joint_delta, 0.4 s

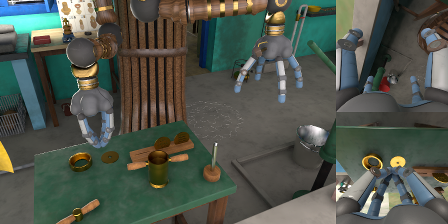R joints -83 9 84 105 -4 -95 -68, 595 -163 72, 19 8 -98, 39 91 15, 2, tips 0 -11 180, 11 0 180, 0 11 180, -12 0 180. L joints -51 53 113 130 -41 -93 7, 446 419 184, 13 6 -99, 1 -100 -6, 195, tips 0 110 179, 110 0 179, 0 -110 179, -110 0 179. Torso joints 498. Base. Camera 1266 27 609, -84 4 -54, 4 100 1

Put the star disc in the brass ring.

R595601452454378457432498t500505497i494501496m499493496r506500496 L501500499500499499500500 B500500500
